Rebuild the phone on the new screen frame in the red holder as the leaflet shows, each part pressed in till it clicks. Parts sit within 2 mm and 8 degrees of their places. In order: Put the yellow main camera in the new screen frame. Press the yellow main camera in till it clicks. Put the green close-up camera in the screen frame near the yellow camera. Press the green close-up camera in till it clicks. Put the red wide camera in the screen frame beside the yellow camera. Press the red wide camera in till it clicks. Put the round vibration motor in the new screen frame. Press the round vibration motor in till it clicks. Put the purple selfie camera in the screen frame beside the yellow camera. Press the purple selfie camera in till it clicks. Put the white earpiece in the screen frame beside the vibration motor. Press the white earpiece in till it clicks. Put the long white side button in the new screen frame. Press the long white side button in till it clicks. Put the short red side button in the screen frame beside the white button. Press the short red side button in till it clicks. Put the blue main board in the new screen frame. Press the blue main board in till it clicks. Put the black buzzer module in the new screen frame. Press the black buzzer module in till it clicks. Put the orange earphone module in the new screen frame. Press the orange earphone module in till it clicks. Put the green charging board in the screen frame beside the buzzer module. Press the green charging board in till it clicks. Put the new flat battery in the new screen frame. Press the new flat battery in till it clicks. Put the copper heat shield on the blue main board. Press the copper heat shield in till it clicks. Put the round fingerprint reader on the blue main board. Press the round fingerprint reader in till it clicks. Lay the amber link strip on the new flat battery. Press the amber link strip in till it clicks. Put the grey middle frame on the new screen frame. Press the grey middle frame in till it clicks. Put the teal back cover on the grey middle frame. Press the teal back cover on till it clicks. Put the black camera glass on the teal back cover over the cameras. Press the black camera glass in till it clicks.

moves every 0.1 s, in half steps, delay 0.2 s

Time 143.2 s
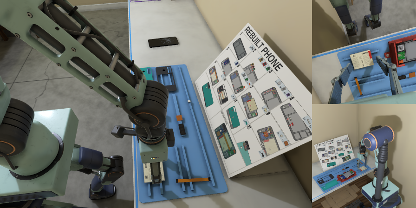C551 R493635300500600500488500599087e434501308

hold
hold
R500506500
R500510500
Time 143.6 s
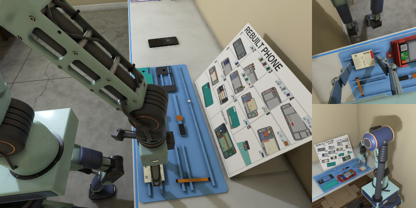C551 R493635300500600499488501599087e434501308

R498512500
R500510500
R500508502
R500506502
